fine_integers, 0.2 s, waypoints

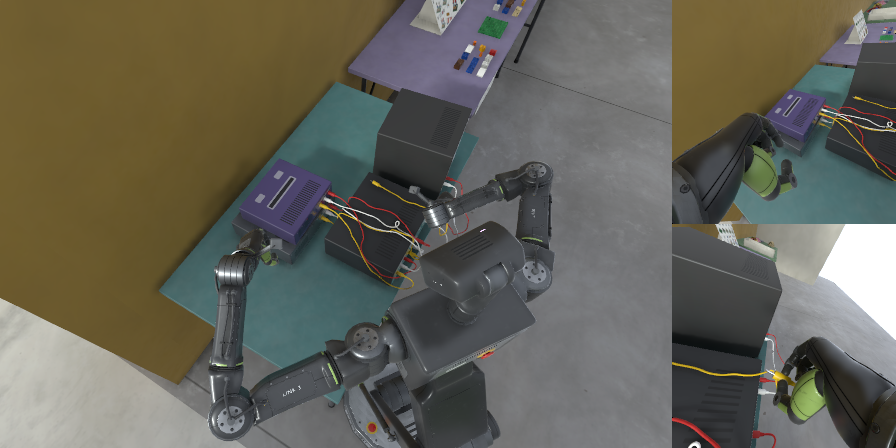R 433 -243 208, 30 -2 -95, 33 -94 12, 1, tips 18 35 107, 19 56 109, 7 45 63, -10 43 55, -22 42 51. L 381 336 418, -1 -42 -91, -100 1 0, 11, tips 18 -29 106, 17 -65 107, 6 -43 74, -10 -40 66, -21 -39 60. Base. Camera -138 370 1391, 47 -20 -86, -39 -92 0
43295,-24252,20818,29862,5343,4489,77,1808,3479,10665,1871,5562,10864,656,4550,6272,-988,4343,5524,-2185,4198,5058,38086,33600,41834,19714,-19857,4320,1061,1776,-2873,10640,1748,-6525,10750,625,-4344,7421,-1004,-3992,6594,-2094,-3876,5988,0,0,0

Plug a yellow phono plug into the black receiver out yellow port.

40685,-26793,19288,29084,7266,4601,0,2002,5359,9461,2274,3766,9558,661,4516,6203,-1009,4341,5529,-2142,4176,5096,38065,33603,41846,19724,-19856,4315,1068,1770,-2879,10616,1765,-6540,10725,623,-4357,7445,-1016,-4028,6536,-2101,-3921,5961,3,7,-1
